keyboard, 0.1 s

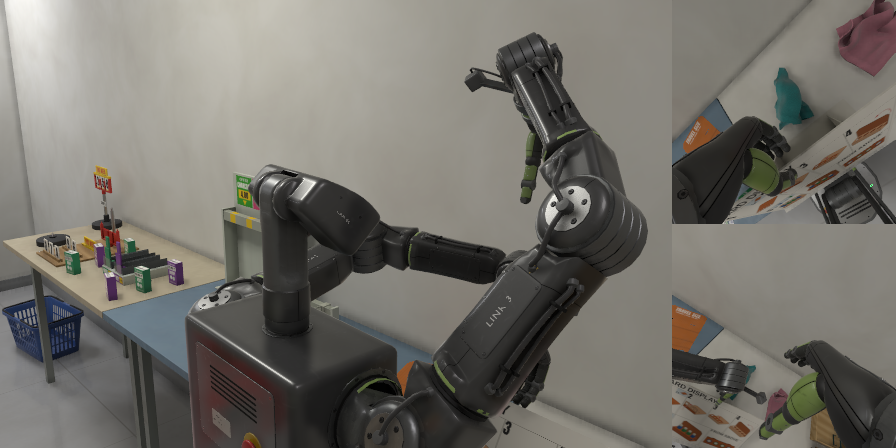R 329 212 985, 0 100 0, 78 0 63, 96, tips 15 -12 123, 21 106 124, 4 106 125, -13 107 122, -28 104 102. L 312 587 1018, -39 85 -34, -69 -52 -51, 26, tips 15 -26 124, 21 -67 125, 4 -67 125, -12 -68 122, -28 -69 109. Base. Camera 863, 0 26 97, 100 1 0

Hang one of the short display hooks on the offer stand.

L> d4 r9 w3
